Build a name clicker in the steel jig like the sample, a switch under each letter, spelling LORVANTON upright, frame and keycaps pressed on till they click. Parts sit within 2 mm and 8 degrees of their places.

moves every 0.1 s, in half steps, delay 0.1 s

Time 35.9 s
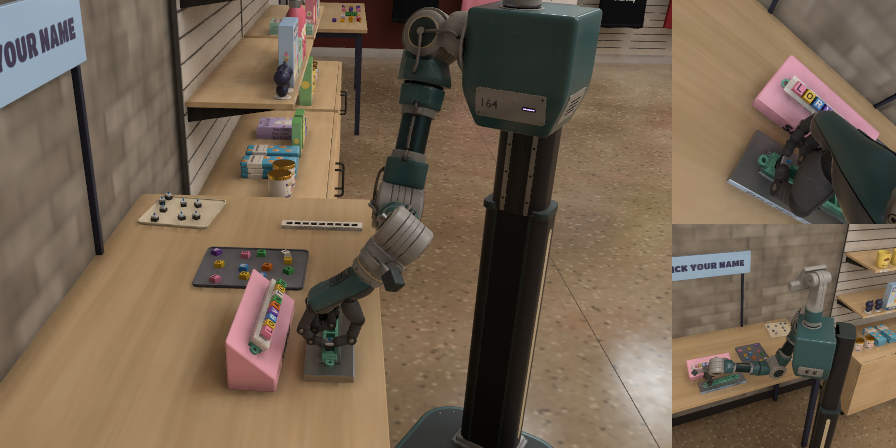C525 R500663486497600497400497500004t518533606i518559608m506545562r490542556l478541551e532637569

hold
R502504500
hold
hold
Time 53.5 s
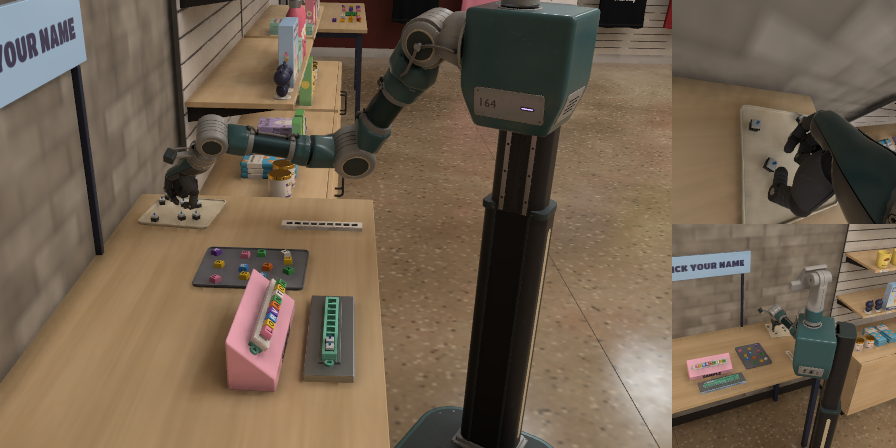C525 R411664629500600500424500565011t518529606i517565608m507544574r490540566l479539559e511628631

hold
hold
R498514496
R496528492500502500500
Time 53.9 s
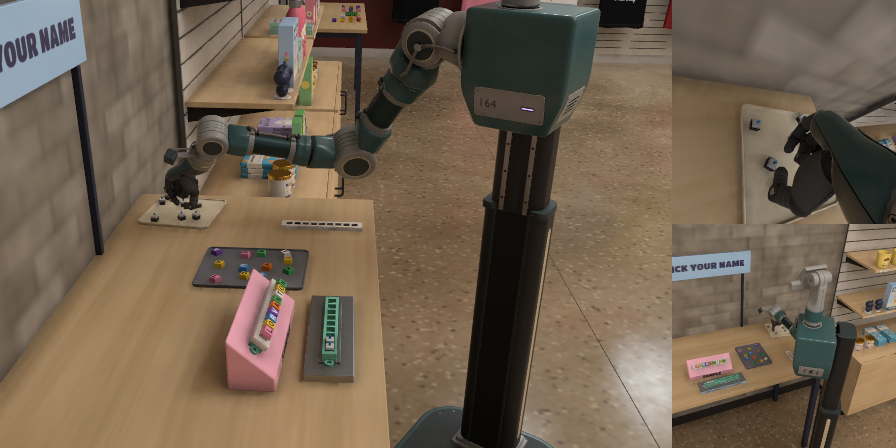C525 R411665629500600500424500565011t518529606i517565608m507544574r490540566l479539559e511628631

R498534494
R500524496
R502512500
R502502500500500500500
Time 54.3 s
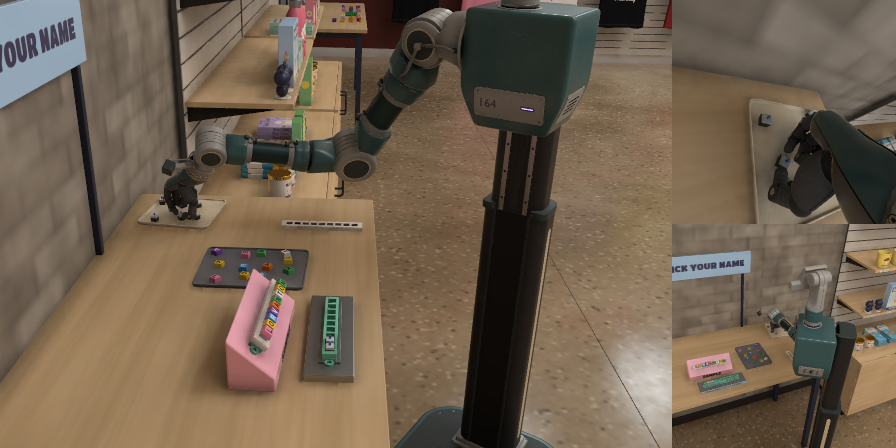C525 R410671627500600500424500565011t518529606i517565608m507544574r490540566l479539559e511629629

hold
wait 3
R502500500
R502504500
R502506500
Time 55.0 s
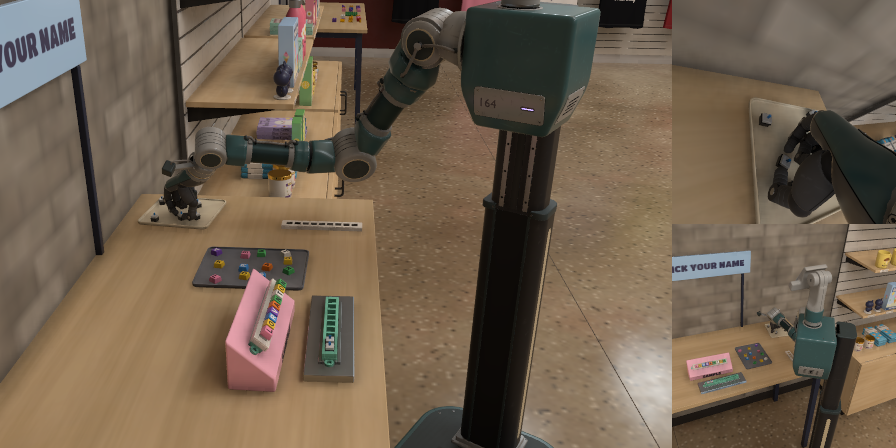C525 R410671628500600500424500565011t518529606i517565608m507544574r490540566l479539559e511629629

R502508500
R502508500
R504508500
R504508498
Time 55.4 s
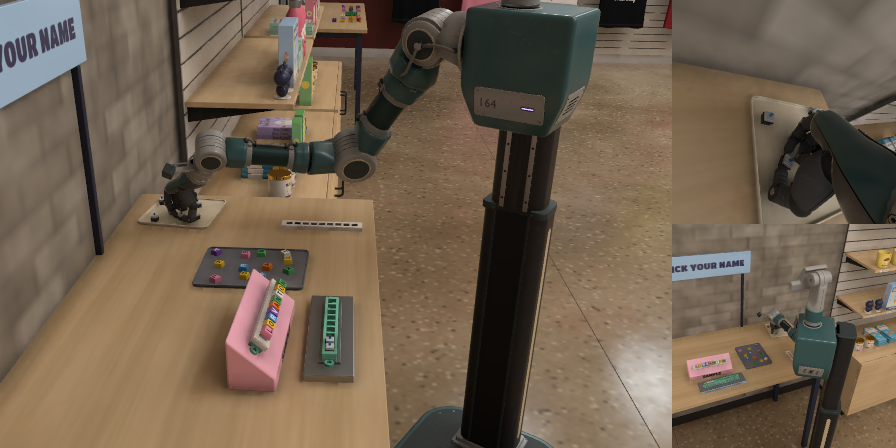C525 R410673628500600500424500565010t518529606i518565607m507544574r490540566l479539559e511629628

R502498500
hold
R502498500
hold
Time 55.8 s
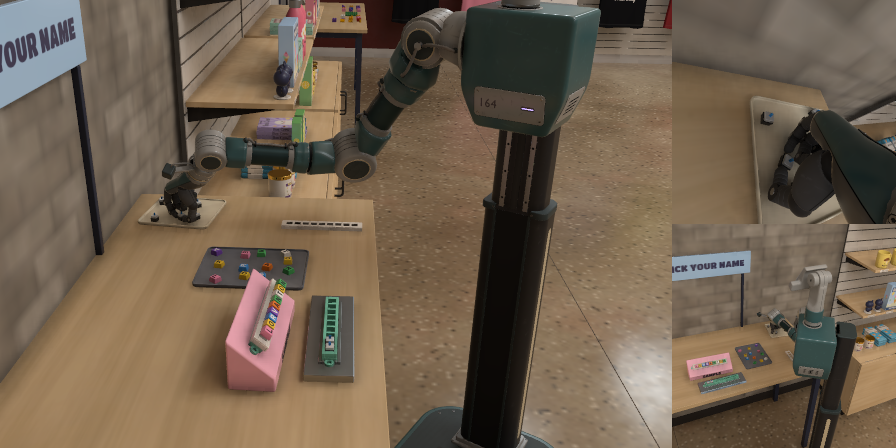C525 R410673628500600500424500565010t518529606i518565608m507544574r490540566l479539559e511629628

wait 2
R504494498
R504490498
R502490500
R502494500
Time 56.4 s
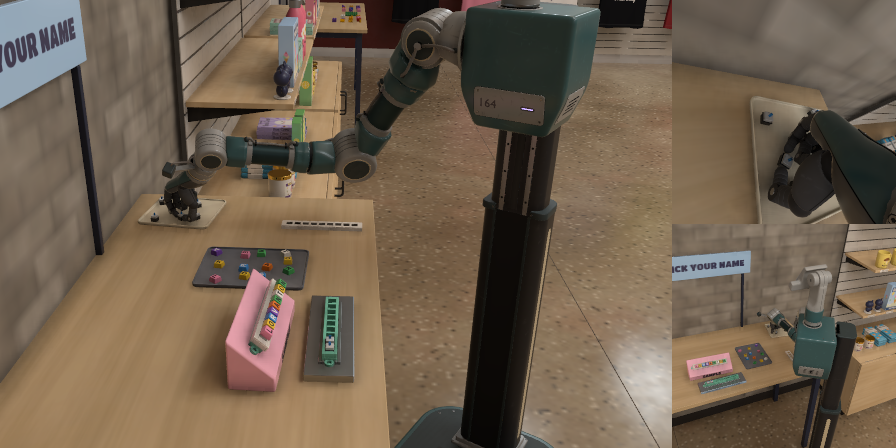C525 R410672627500600500424500565011t518529606i517565608m507544574r490540566l479539559e511629628

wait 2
Rt500505500i501495500
R502498500500502500500
Ri501495500
Ri500495500
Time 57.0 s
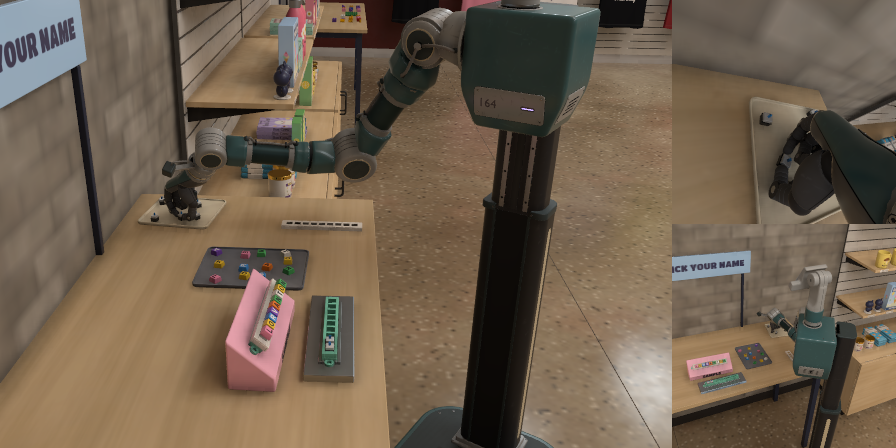C525 R410671627500600500424500565005t518532606i518561608m507544574r490540566l479539559e511629628

Rt500497500i500499499
Rt500500499i500498498m500500499r500500499
Rt500502499i501498498m500500497r500500497l500500498
Rt500504499i501496499
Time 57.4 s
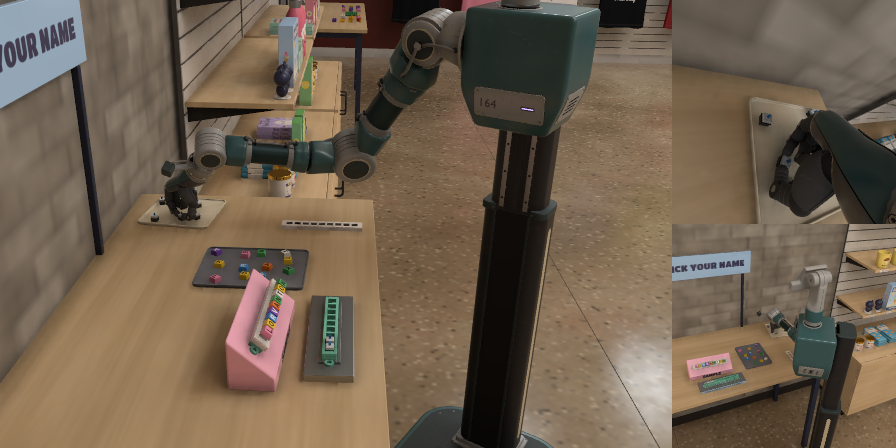C525 R410671628500600500425500566005t518532606i518559607m507544573r490540566l479539559e511629628

Rt500503499m500500497r500500497l501500497
R502496500i500496499m500500497r500500497
R502480500m500500497l501501498
R506464498500498500500r500501498l500501498
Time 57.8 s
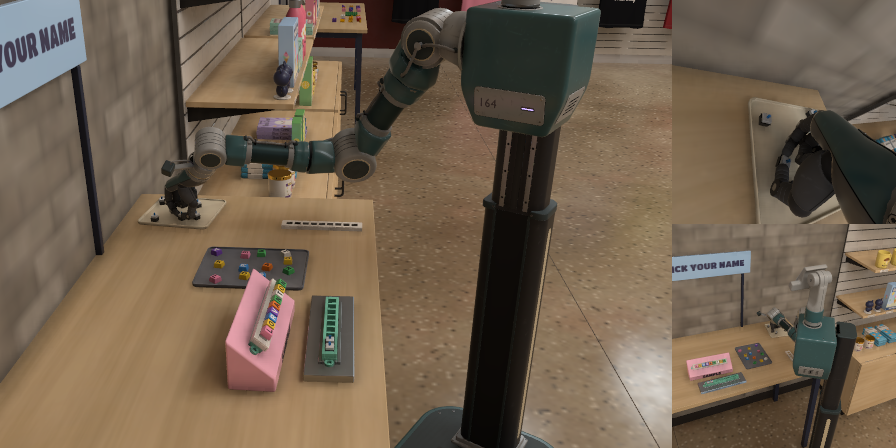C525 R410671627500600500425500566003t518533606i518558608m507544569r490540562l479539556e511629628

R529456489500494500500t500503499i501495498m500500498r500501498
R559462479500492500500
R592468462500490500500t500504498i501494497m500500498r500501498l500501499
R613472447500486500500t500506498i501493497l500501498e581524518
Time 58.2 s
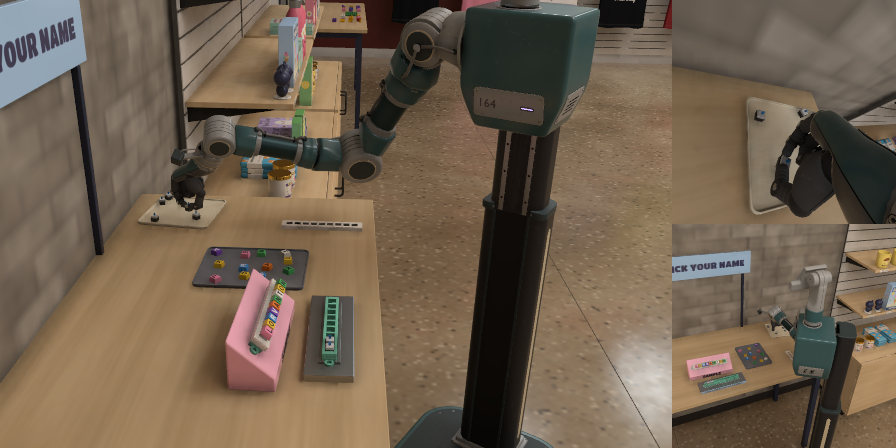C525 R417663625500600500422500563003t518533606i518558608m507544567r490541560l479540554e515630630

R621476436500484500500t501506497m500501498r500501498e585520514
R622478430500484498500e582516508
R616480424500484498500i502493496m500501498r499501498l500500499e574514500
R612482417500484498500e566512497
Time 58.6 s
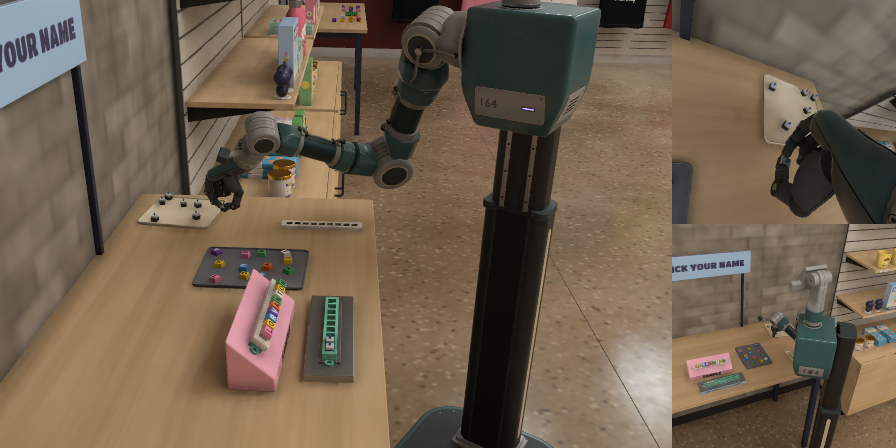C525 R441658613499600501416499555003t518533607i518558608m507545565r490542558l478541552e532634633

R609484411500484498500e559512491
R605484405500482498500e546508492
R599484401498482498500e522498507
R593486396498482498500e508500500
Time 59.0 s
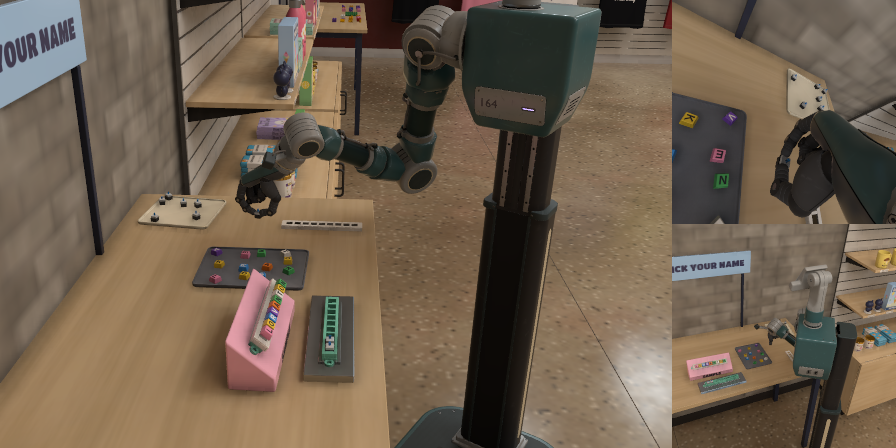C525 R462654595499600501411499545003t518533606i520558608m507545563r489543557l478541552e544637632

R587488392500482498500e503508478
R584490386500482498500e502518454
R578490380500482498500e495522442
R572492377500482500500e491524429
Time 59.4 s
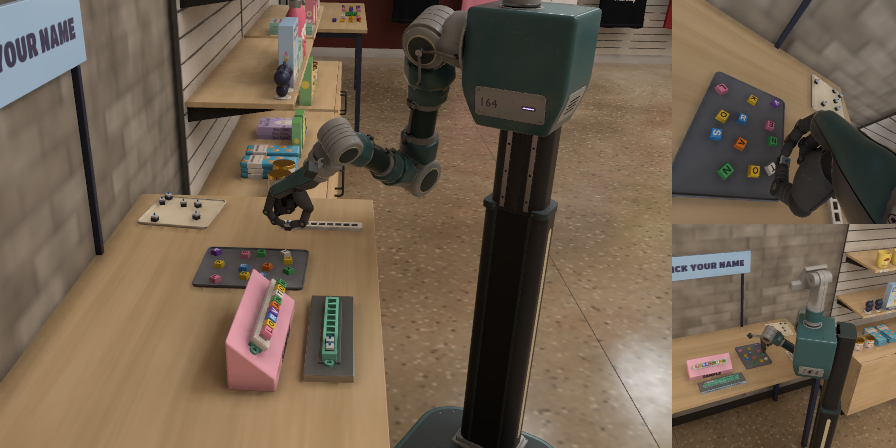C525 R479652574500600501406500534003t518533606i520558608m507545563r489543557l478541552e546638628

R566494375500482500500e488522419
R560496375500482500500e488520411
R552498372498482498500e489514405
R546500370498482498500e491510401
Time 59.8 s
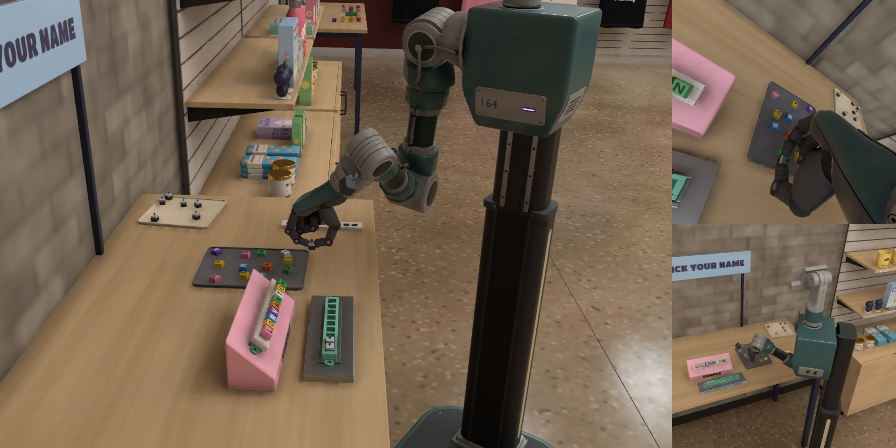C525 R491651549499600501402499522003t518533606i520558608m507545563r489543557l478541552e544642613

R539504368498484500500e493504400
R533508367500484500500e493498400
R527514365500484500500e495492404
R521518367498484500500e478486411
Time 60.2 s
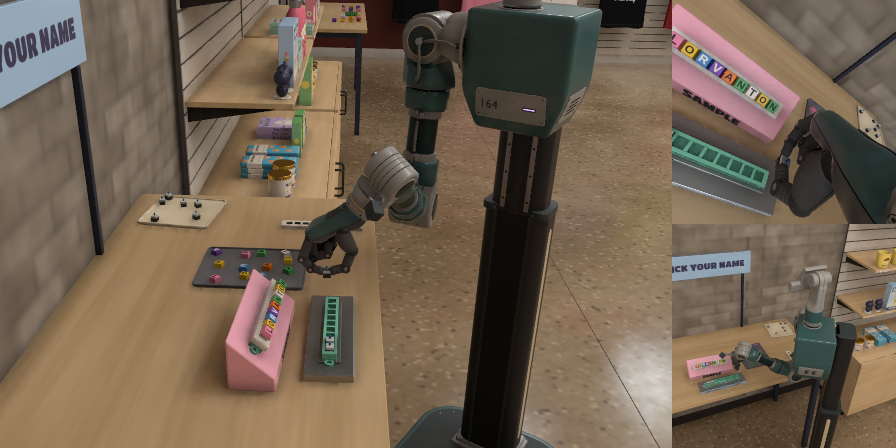C525 R498652522500600501401500511003t518533606i520558608m507545563r489543557l478541552e542643593

R512528378498486500500e466484426
R503536398498488500500e471484440
R499542430498492500500e488488461
R500540458
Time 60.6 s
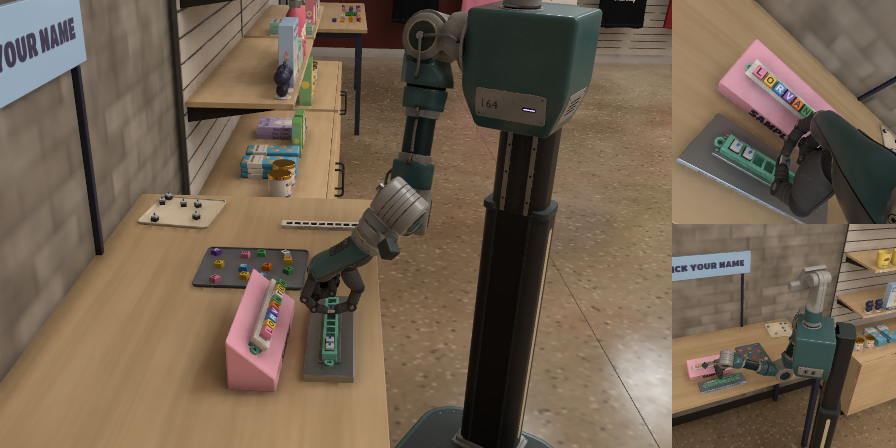C525 R500658499500600501400500502003t518533606i520558608m507545563r489543557l478541552e537640577

R503528484498498500500
R502512496
hold
hold
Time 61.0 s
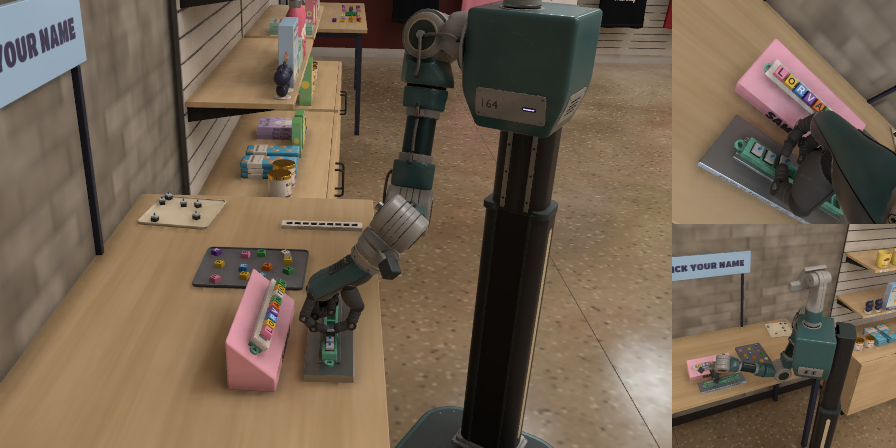C525 R500662495500600501400500500003t518533606i520558608m507545563r489543557l478541552e538640574

hold
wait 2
R504500502496500504500
R504502504492500506500
Rt502506498m500500499l500501499
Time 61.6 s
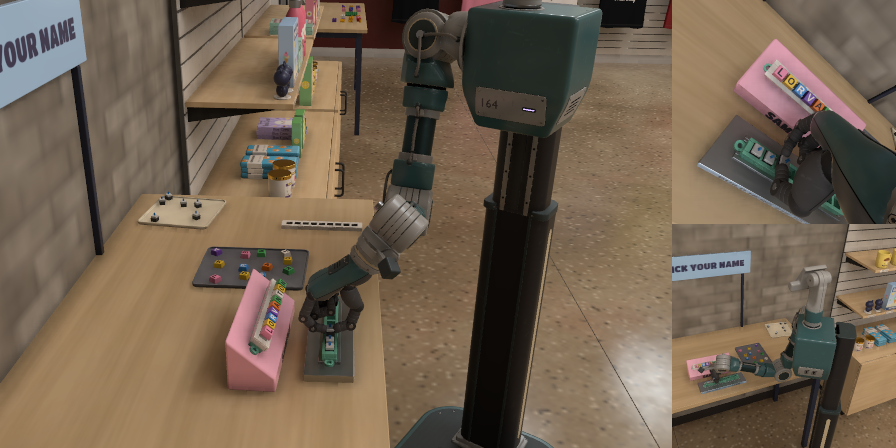C525 R500662495499600499400499500003t518533606i520558608m507545563r489543557l478541552e538640575

R502502502
R502504500
R502508500
R504508500
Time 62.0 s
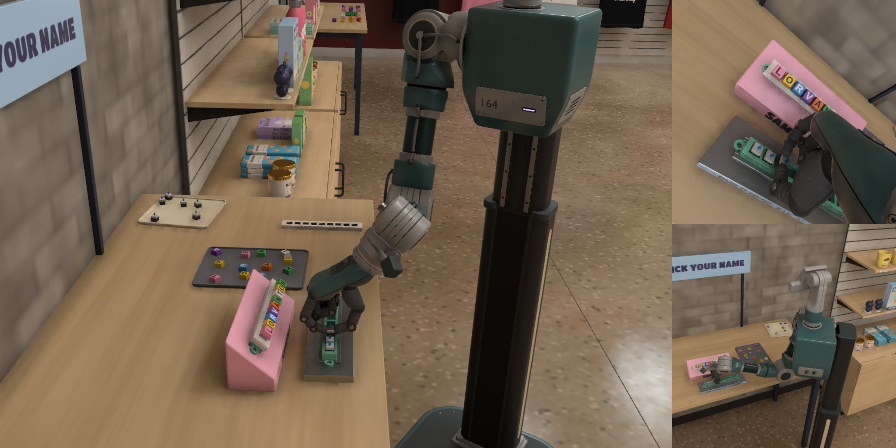C525 R500663496498600497400498500003t518533607i520558608m507545563r489543556l478542551e538640577

R504508502
R504508500
R502498500500500500500
hold
